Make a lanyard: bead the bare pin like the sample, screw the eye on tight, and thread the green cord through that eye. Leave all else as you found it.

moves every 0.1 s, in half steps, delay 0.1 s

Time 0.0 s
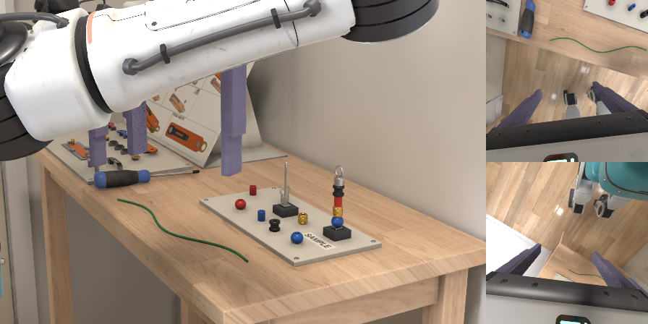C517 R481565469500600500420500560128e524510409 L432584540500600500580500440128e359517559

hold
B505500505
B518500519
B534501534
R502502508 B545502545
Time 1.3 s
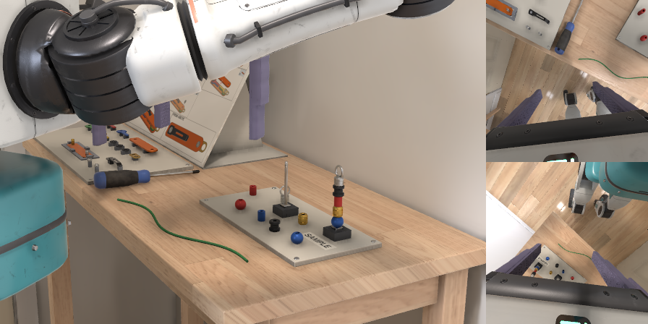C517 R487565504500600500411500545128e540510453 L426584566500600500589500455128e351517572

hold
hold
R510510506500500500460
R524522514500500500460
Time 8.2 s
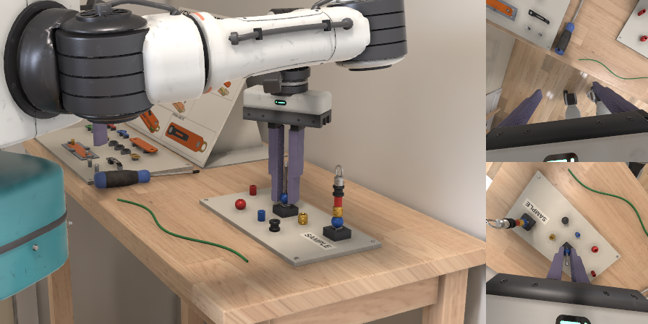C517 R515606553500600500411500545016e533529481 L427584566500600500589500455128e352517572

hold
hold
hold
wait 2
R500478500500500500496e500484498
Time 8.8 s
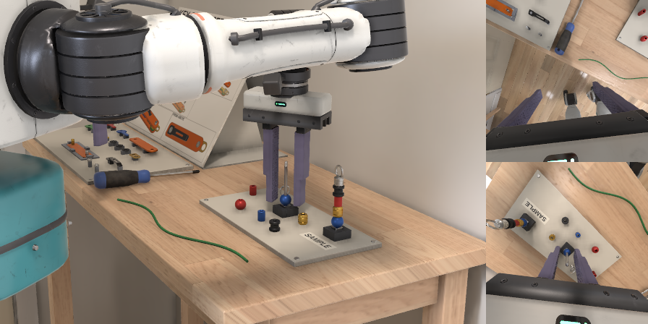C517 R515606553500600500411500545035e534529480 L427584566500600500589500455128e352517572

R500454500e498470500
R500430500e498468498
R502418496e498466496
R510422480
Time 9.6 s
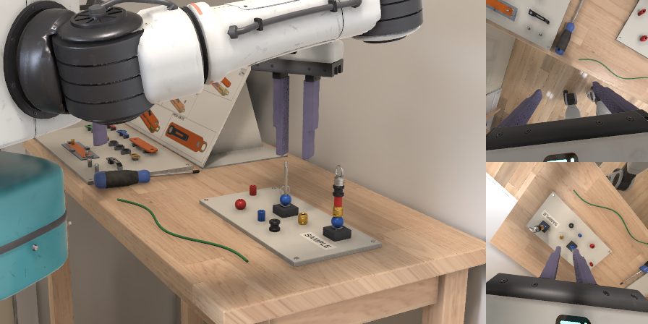C517 R519587546500600501411500545031e537521472 L427584566500600500589500455128e352517572

R506582492
R500562500
R500538502
R500518500
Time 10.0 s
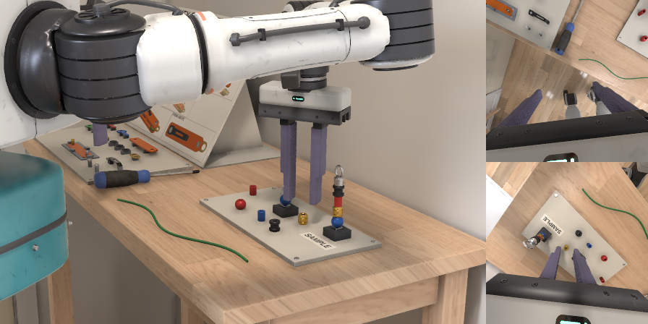C517 R521603542500600500411500545031e539528469 L427584566500600500589500455128e352517572

hold
hold
hold
R502510498
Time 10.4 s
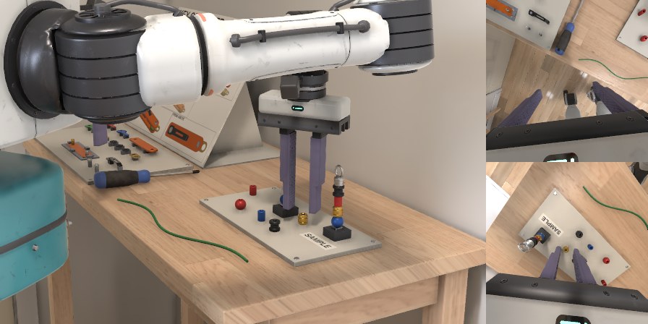C517 R521605542500600500411500545031e539529470 L427584566500600500589500455128e352517572

R504520498
R504524498
R502518500
R500510500
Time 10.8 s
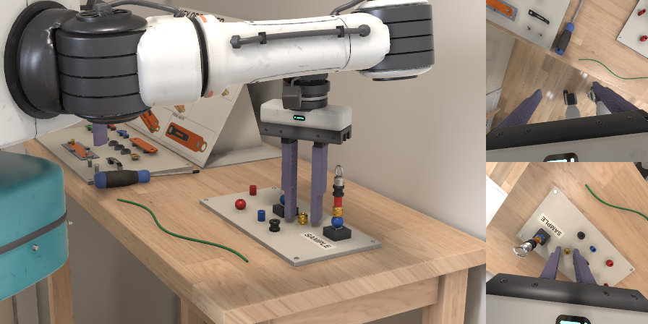C517 R522609542500600500411500545031e539530469 L427584566500600500589500455128e352517572

R500504500
hold
R500500500500500500469
hold
hold
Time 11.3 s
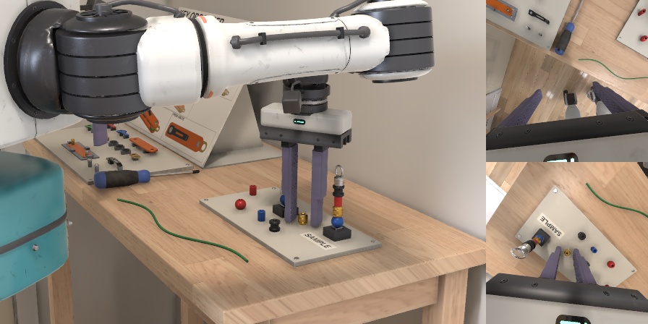C517 R522610542500600500411500545031e539531469 L427584566500600500589500455128e352517572

hold
hold
hold
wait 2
R500482500
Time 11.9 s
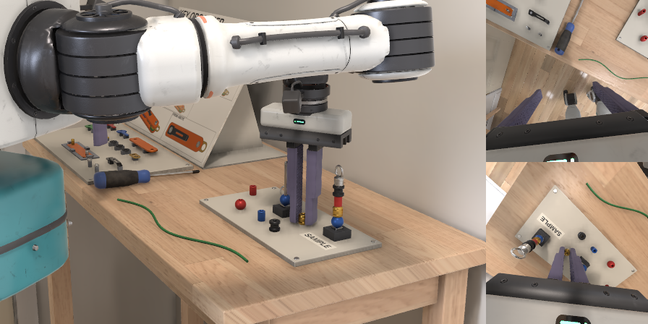C517 R522610542500600500411500545014e539531469 L427584566500600500589500455128e352517572

R500462500
R500442500
R500430502e498466498
R496422508e494464506
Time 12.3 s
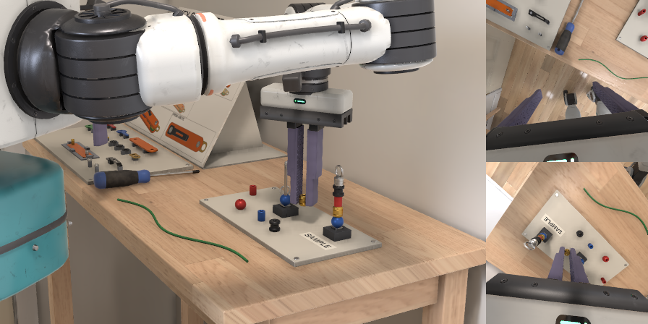C517 R522601542500600501411500545014e539528469 L427584566500600500589500455128e352517572

R488422518e488466520
R480442534498500500500
R474466548
R476490542
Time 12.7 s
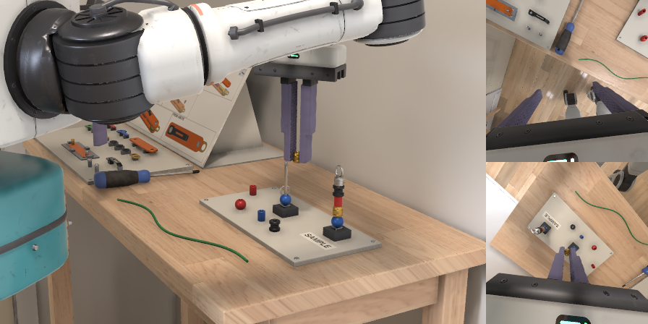C517 R518586547500600500411500545014e536521473 L427584566500600500589500455128e352517572

R484502528
R492504514
hold
hold
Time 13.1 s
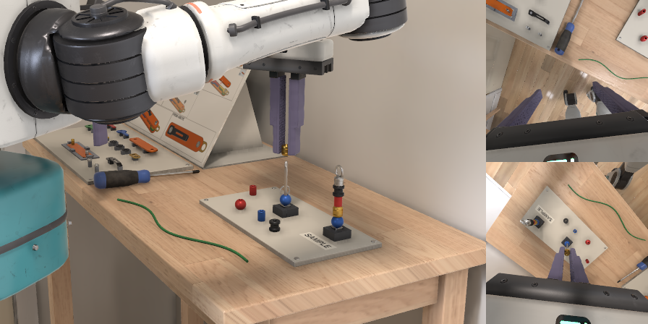C517 R515586553500600500411500545014e533520480 L427584566500600500589500455128e352517572

hold
hold
R502508500
R502516500
R500518500
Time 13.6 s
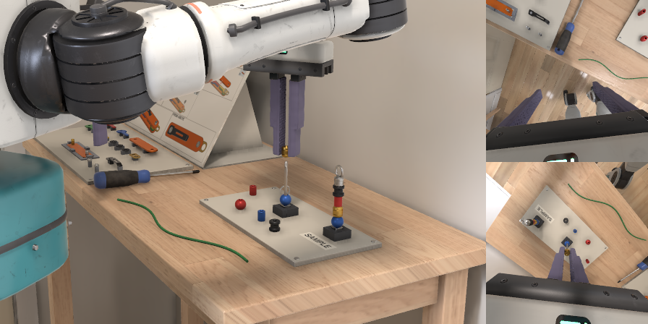C517 R515587553500600500411500545014e533520480 L427584566500600500589500455128e352517572

R500518500
R500526500
R500534500
R500542500
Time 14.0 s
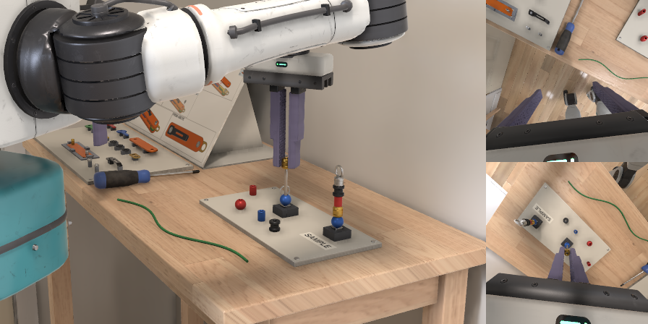C517 R515592553500600500411500545014e533523480 L427584566500600500589500455128e352517572

R500546500
R500540500
R500526500500500500518
R500512500
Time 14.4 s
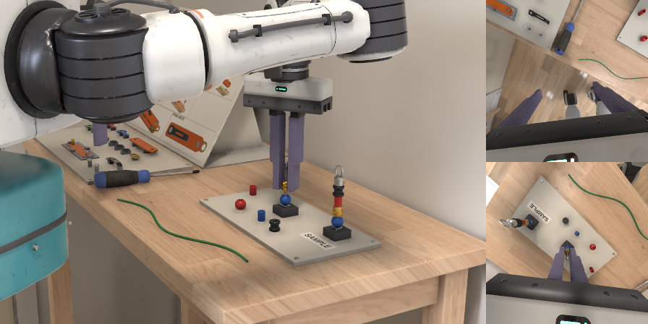C517 R515601553500600500411500545014e533527480 L427584566500600500589500455128e352517572

hold
R500500500
hold
hold
hold
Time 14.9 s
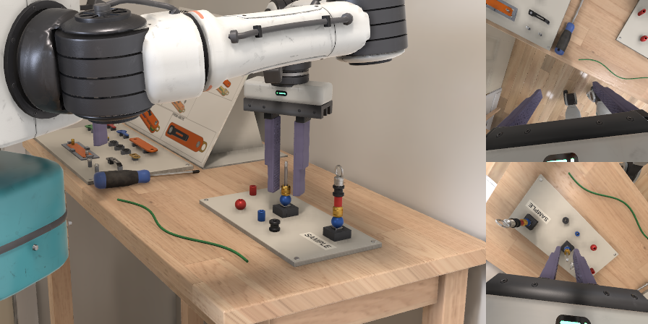C517 R515602553500600500411500545032e533527480 L427584566500600500589500455128e352517572

hold
R500482500500500500496
R500460500
R500436500
R500424504e494462500
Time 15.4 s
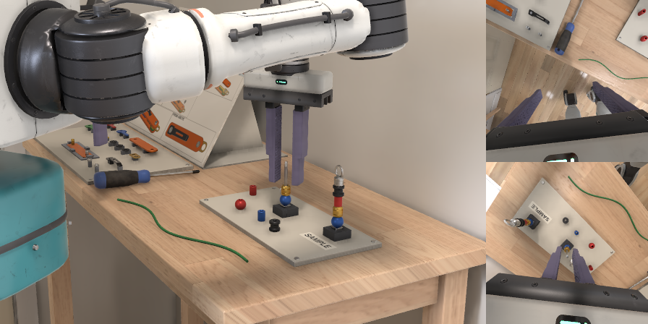C517 R515596553500600500411500545028e533526480 L427584566500600500589500455128e352517572

R490430520
R480450536
R472496550
R470542558
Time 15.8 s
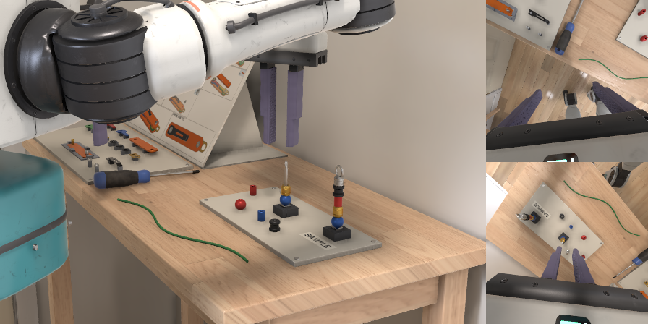C517 R513583559500600500411500545028e530519484 L427584566500600500589500455128e352517572

R472568556
R472570554
R474566548
R478558542
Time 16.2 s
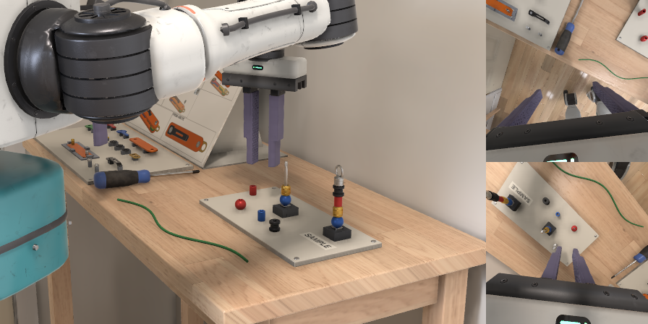C517 R506597571500600499411500545028e521525496 L427584566500600500589500455128e352517572

R484542532
R490524520
R496510510
hold
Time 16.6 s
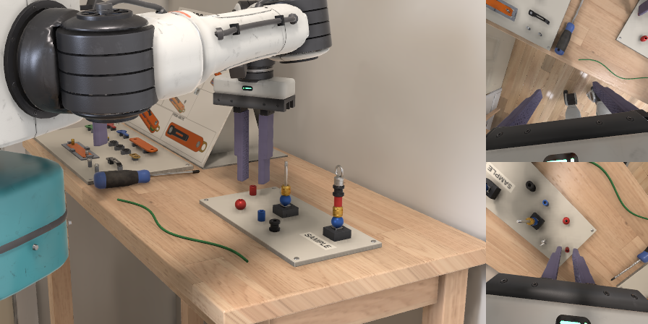C517 R503605577500600499411500545028e514531503 L427584566500600500589500455128e352517572

hold
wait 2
R500512500
R500522498
R500524498
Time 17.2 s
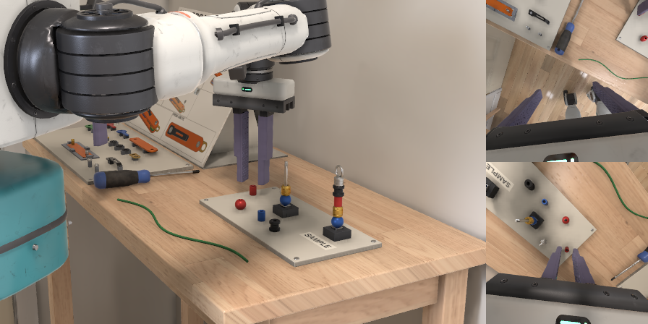C517 R503606577500600500411500545028e514531503 L427584566500600500589500455128e352517572

R500518500
R500510502
hold
hold
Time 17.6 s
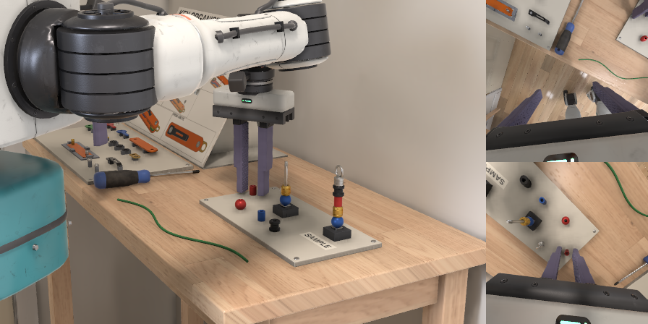C517 R503610577500600500411500545028e514533503 L427584566500600500589500455128e352517572

R500500498502500500472
hold
R502500500500500500500
hold
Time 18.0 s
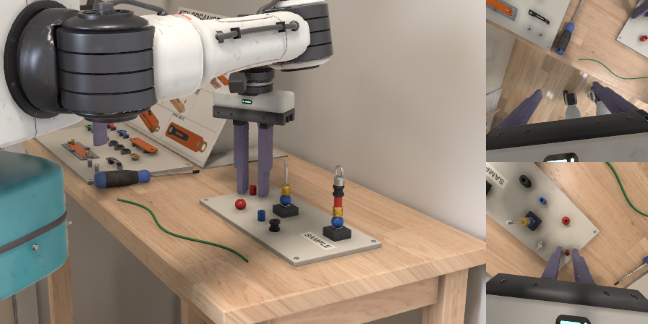C517 R503610576500600501411500545028e515533502 L427584566500600500589500455128e352517572

R498500500
hold
hold
hold
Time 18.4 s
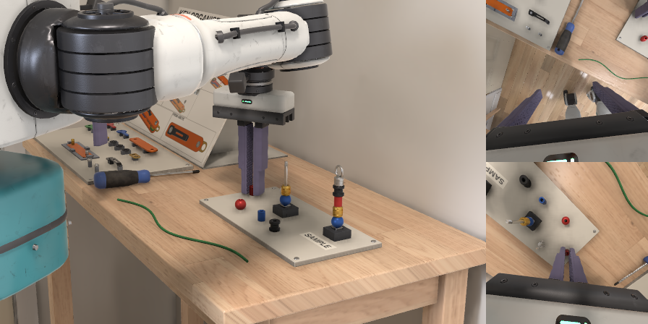C517 R503610576500600500411500545011e515533503 L427584566500600500589500455128e352517572

R502480498
R506460490
R514444472
R524436454
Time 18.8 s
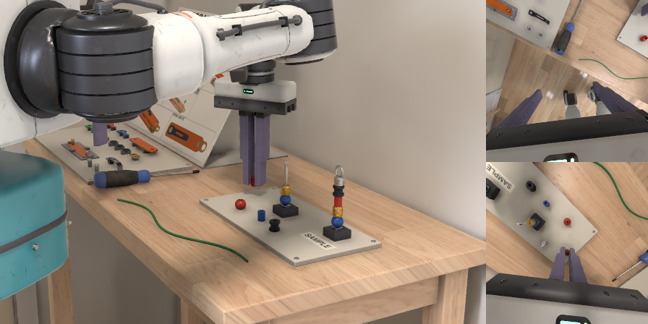C517 R504604575500600501411500545011e516531502 L427584566500600500589500455128e352517572

R530430444
R532432440
R532442438e540468442
R532458438e534472446
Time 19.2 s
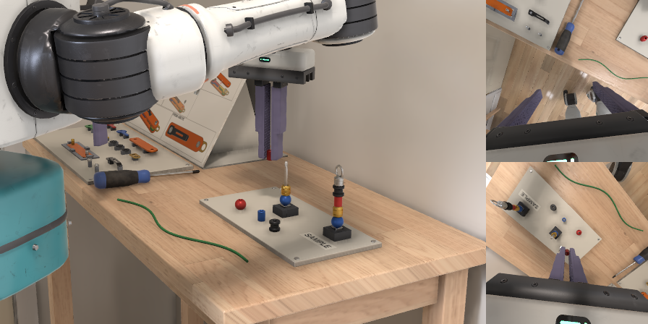C517 R510590562500600501411500545011e526523490 L427584566500600500589500455128e352517572

R526480450
R518498466
R508504484
R502502496
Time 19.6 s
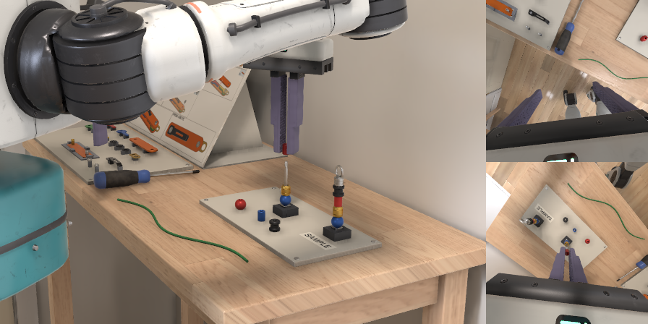C517 R515586553500600501411500545011e533520480 L427584566500600500589500455128e352517572

hold
hold
R500508500
R500518500
R500520500
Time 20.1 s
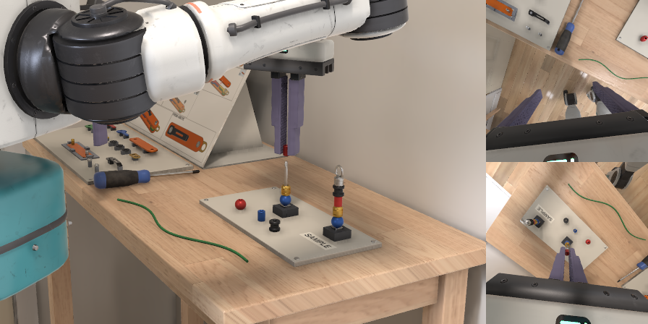C517 R515587553500600500411500545011e533520479 L427584566500600500589500455128e352517572

R500520502
R500530500
R500540500
R500538500
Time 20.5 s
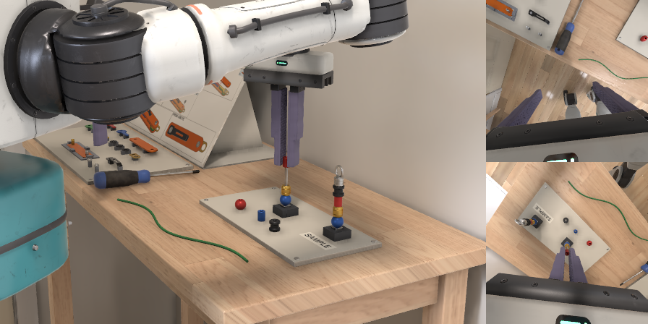C517 R515592553500600500411500545011e533523480 L427584566500600500589500455128e352517572

R500528500500500500518
R500514500
hold
hold
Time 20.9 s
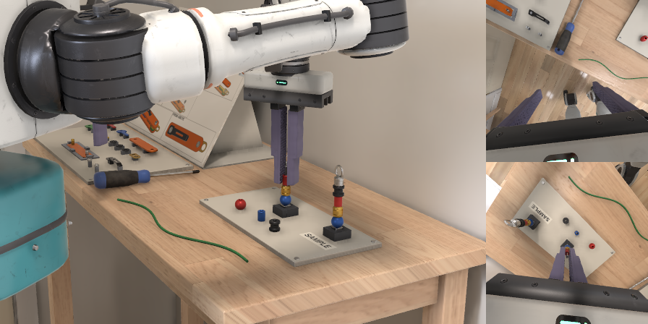C517 R515598553500600500411500545011e533525480 L427584566500600500589500455128e352517572

hold
hold
hold
hold
hold
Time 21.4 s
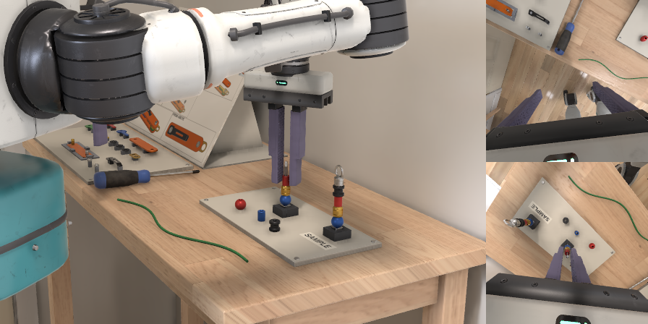C517 R515598553500600500411500545029e533525480 L427584566500600500589500455128e352517572

hold
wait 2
R500478500500500500505
R498460494
R490478468
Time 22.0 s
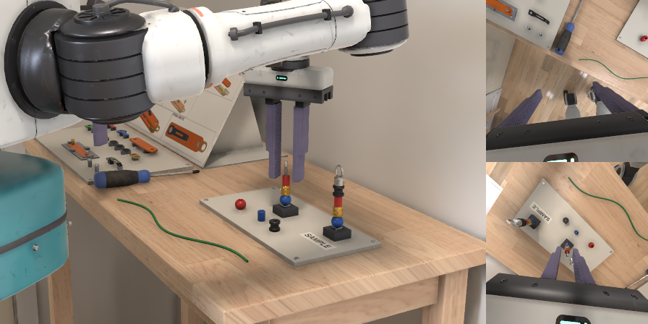C517 R515595553500600500411500545029e533525480 L427584566500600500589500455128e352517572

R482514440
R482544432
R484558436
R486550452
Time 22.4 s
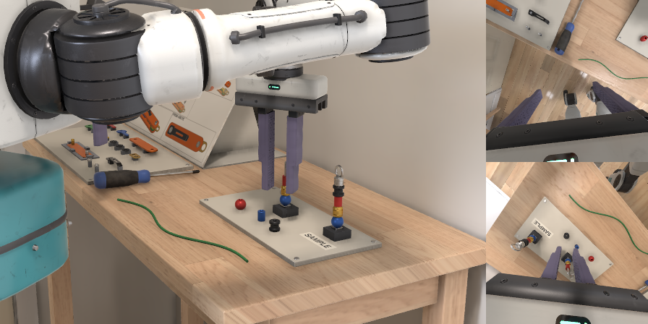C517 R512599540500600500411500545029e538525471 L427584566500600500589500455128e352517572

R490532470e508504478
R496514484
R500502496
hold
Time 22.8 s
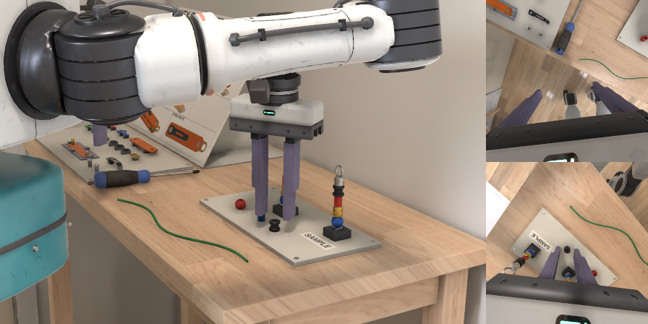C517 R510605535500600500411500545034e540527466 L427584566500600500589500455128e352518572

hold
hold
hold
R500512500
R500522500
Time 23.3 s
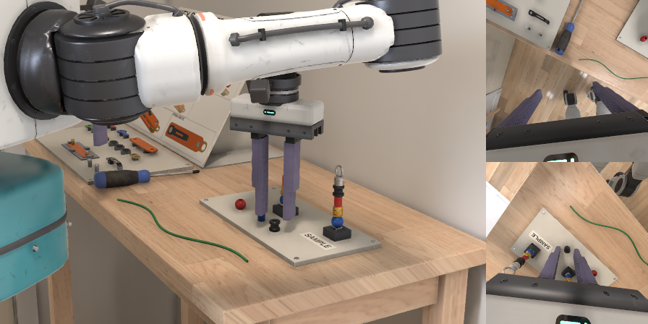C517 R510606535500600500411500545034e540527466 L427584566500600500589500455128e352517572

R500524500
R500518500
R498510500
hold
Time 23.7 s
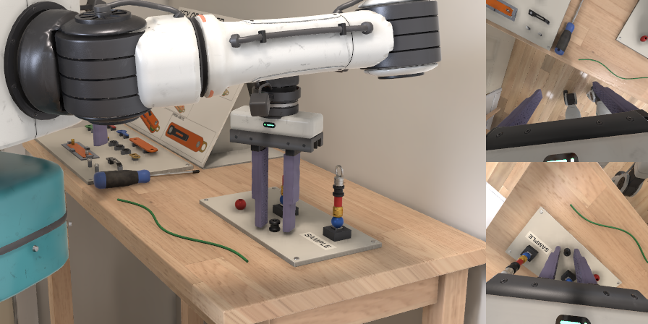C517 R510610535500600500411500545034e540529467 L427584566500600500589500455128e352517572

hold
R500500500500500500467
hold
hold
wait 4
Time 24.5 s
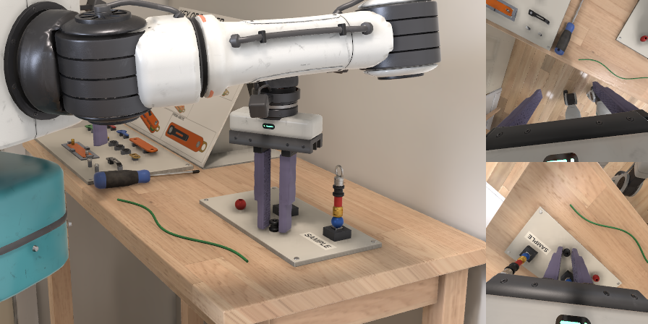C517 R510610535500600500411500545016e540529467 L427584566500600500589500455128e352517572

hold
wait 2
R500482500
R502462502
R504442510
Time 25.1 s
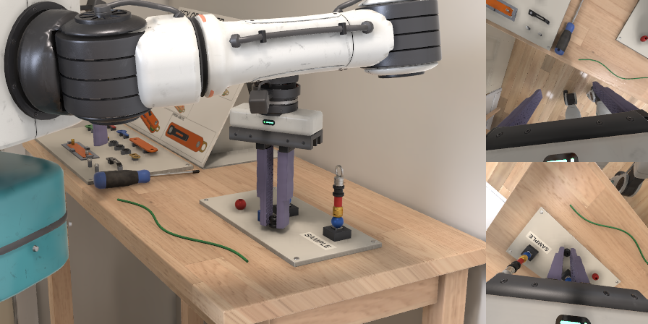C517 R510608535500600500411500545016e540529467 L427584566500600500589500455128e352517572

R506430522
R510426538
R514432548
R516448556
